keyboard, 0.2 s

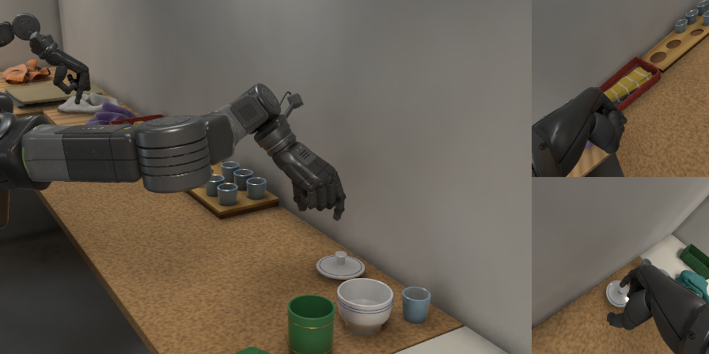R 99 500 1153, 12 98 17, 82 0 -57, 38, tips 15 11 124, 15 83 125, 6 44 74, -10 40 66, -21 39 60. L -505 449 1772, 4 99 -10, -94 0 -34, 0, tips 21 -44 81, 17 -48 125, 6 -43 74, -10 -40 66, -22 -39 60. Base. Camera 602, 0 35 94, 100 0 0

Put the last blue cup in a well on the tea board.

R> d21 s31 x1
